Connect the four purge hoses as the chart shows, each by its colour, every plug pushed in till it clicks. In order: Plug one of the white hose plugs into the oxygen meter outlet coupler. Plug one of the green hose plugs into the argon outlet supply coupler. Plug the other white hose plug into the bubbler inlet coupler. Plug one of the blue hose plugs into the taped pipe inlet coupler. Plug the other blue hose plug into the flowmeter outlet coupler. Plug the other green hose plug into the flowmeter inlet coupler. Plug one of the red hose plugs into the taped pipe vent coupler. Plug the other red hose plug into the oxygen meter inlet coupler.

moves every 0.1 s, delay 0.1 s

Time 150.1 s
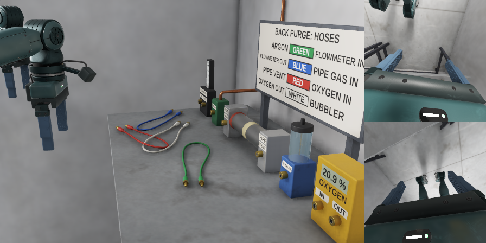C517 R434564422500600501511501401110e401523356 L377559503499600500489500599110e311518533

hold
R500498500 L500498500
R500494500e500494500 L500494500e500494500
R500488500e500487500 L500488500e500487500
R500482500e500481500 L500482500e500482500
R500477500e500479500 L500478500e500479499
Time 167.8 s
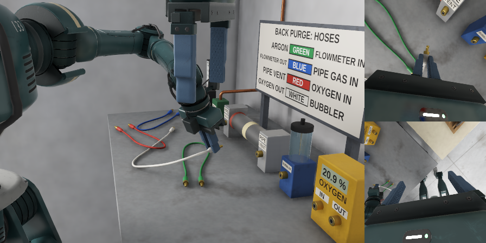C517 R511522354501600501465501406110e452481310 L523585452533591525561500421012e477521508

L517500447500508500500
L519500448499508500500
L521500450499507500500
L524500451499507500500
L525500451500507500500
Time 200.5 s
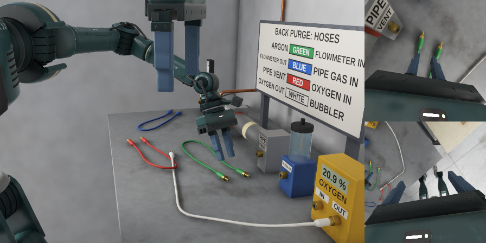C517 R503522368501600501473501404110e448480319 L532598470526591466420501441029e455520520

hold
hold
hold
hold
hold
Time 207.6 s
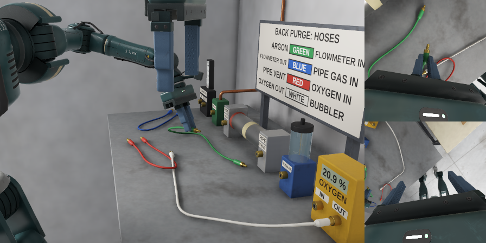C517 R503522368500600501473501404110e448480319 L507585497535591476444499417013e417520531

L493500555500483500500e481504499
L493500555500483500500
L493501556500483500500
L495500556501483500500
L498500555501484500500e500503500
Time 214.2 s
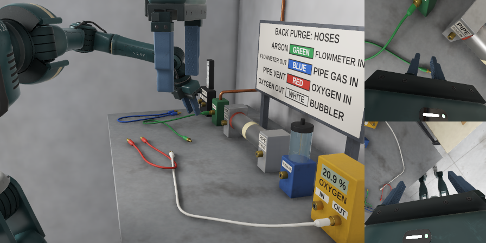C517 R503522368500600501473501404110e448481319 L511586539530591529570499429028e420519531

L486503447500476501500
L486503447500476500500
L485502446500476500500
L485502446500476501500
L485503446500476501500
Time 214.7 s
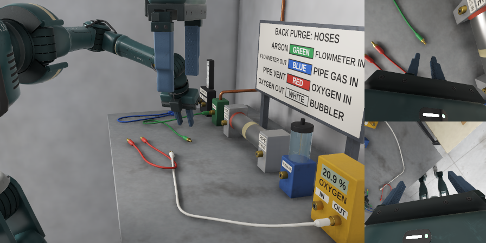C517 R503522368501600501473501404110e448481319 L503587511516591539594499465028e433518529

L486505450500477501500
L487506457500479501500e539498482
L490511472500482501500e529498486
L493517488500486500500e517500490
L496518500500491500500
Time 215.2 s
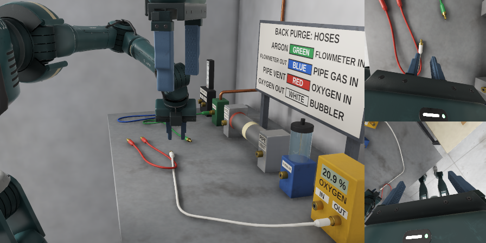C517 R503522368501600501473501404110e448480319 L496590487499590543600499504028e453518521

L498514504500495500500
L499508504
hold
L500501500
hold
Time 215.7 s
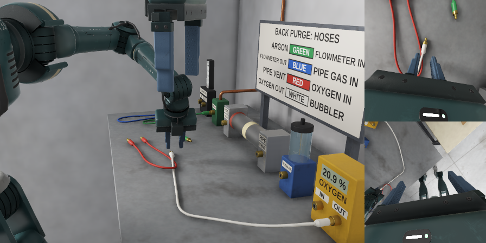C517 R503522368501600501473501404110e448480319 L495596488495590543599499513028e455519520

hold
hold
L499503505499499500491
L497507510
L495511516500500501500
L495514517500500501500
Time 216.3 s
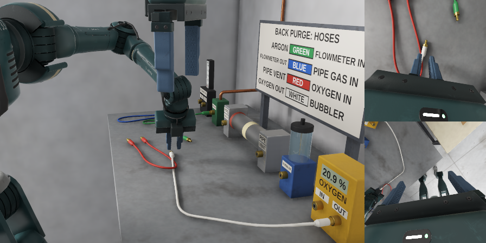C517 R503522368501600501473501404110e448480319 L494598490494591542599500514019e453519521

L497515513
L499514508
L500511504
L499507501
L500503500
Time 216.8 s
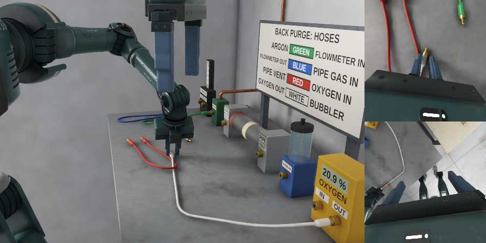C517 R503522368500600501473501404110e448480319 L493605496493591542599500514019e451520522

L500501500
hold
L500501500500500500481
hold
hold
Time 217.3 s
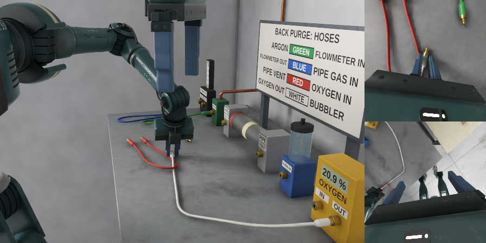C517 R503522368501600501473501404110e448480319 L493605495493591542599500514014e451520522

hold
hold
hold
hold
L501496500
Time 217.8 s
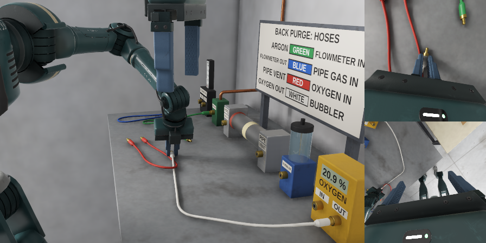C517 R503522368501600501473501404110e448480319 L493605496493591542599501515012e451520522

L501491500
L501482499499501500500
L502475497500503500500
L508473489500507500500
L516475481501513500500
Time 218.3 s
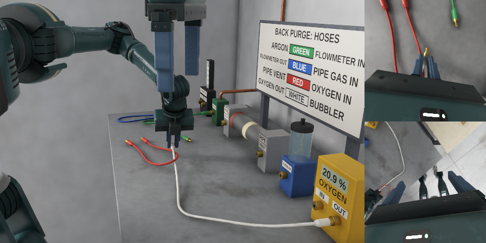C517 R503522368501600501473501404110e448480319 L494597495495591542599500511012e449519524

L524478472501520500500
L529481466501524500500
L532484462501526500500e530494481
L533488461501527499500e529494480
L533494460500527499500e526495478
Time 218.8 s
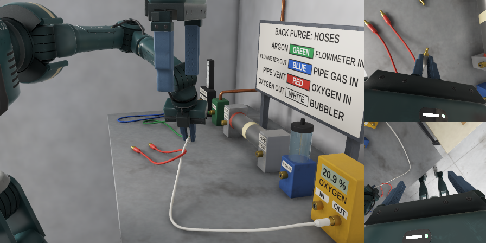C517 R503522368501600501473501404110e448480319 L508586478512590542596501471012e460517517

L532498459500526499500e526497476
L533499459500526499500e524498476
L534499458500527499500e522497475
L533500459500526499500
L532500459500526498500
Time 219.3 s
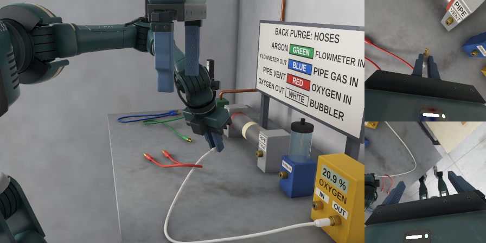C517 R503522368501600501473501404110e448481319 L526585456532589532570500429012e474515504

L532500459500526498500
L531502461500525499500
L529507470500521499500
L526512481500516499500
L523517492499511499500
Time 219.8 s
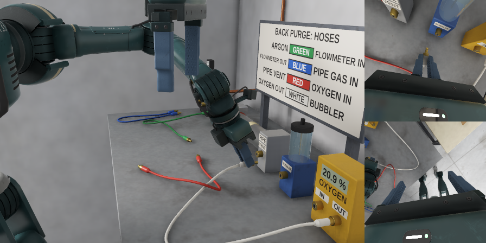C517 R503522368501600501473501404110e448481319 L543587437544588516534500406012e483516492

L519520500499507499500
L514517504500504499500
L509512504500502500500
L505506502
L502502501
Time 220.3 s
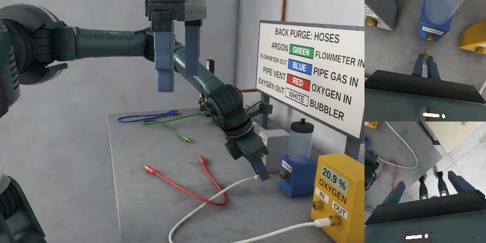C517 R503522368501600501473501404110e448481319 L551595437546588511524500403012e484520489

hold
hold
L503499501500501499500e500496500
L506499501
L508498501500501499500
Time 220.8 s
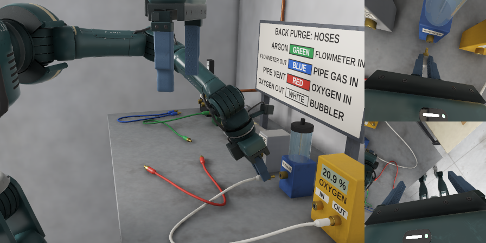C517 R503522368500600501473501404110e448481319 L552595437547588511523500403012e484520488

L508499501
L508499501
L506500501
L507500502
L508500502
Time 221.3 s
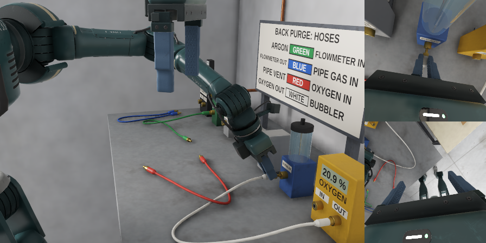C517 R503522368500600501473501404110e448481319 L556595437547587511523500403012e485520487

L510499503
L512500503
L513500503
L515500504
L517500505
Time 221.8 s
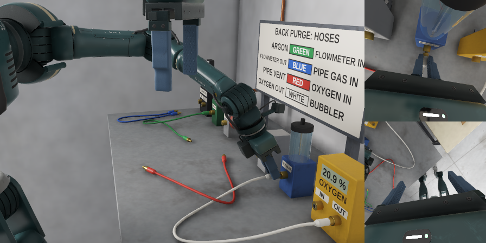C517 R502522368501600501473501404110e448480319 L558595438545588511523500403012e486521485

L515499504
hold
hold
hold
hold
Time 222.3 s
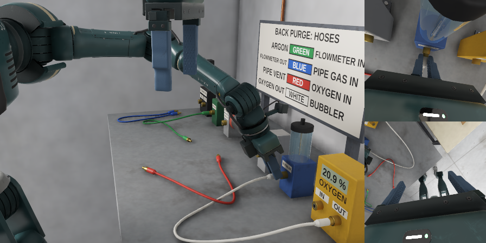C517 R502522368501600501473501404110e448480319 L559595438544589511523500403013e486521484

L509499503
L505499502
L501499500
L498499500
L497499499
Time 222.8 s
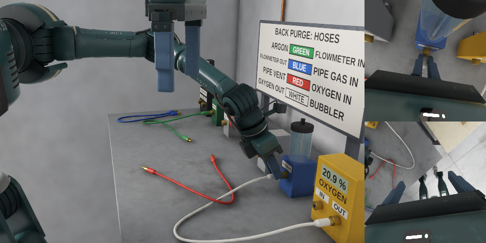C517 R503522368500600501473501404110e448481319 L559595438547588511523500403013e486521486

hold
hold
hold
hold
hold
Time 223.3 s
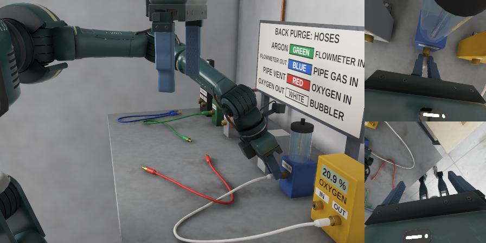C517 R503522368500600501473501404110e448480319 L559595438548587511523499403013e486521486

hold
hold
hold
hold
hold
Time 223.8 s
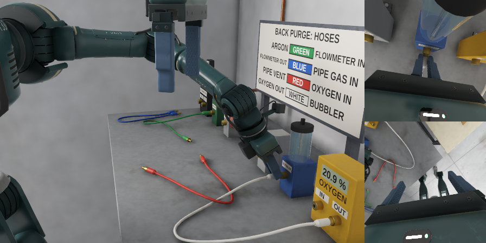C517 R503522368500600501473501404110e448480319 L559595438548587511523499403013e486521486

hold
hold
hold
hold
hold
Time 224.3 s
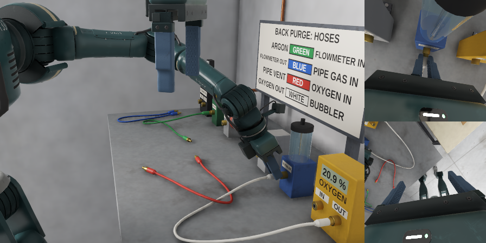C517 R503522368500600501473501404110e448480319 L559595438548587511523499403013e486521486

hold
hold
hold
hold
hold
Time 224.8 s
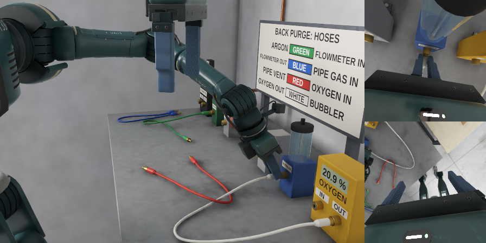C517 R503522368500600501473501404110e448480319 L559595438548587511523499403013e486521486

hold
hold
hold
hold
hold
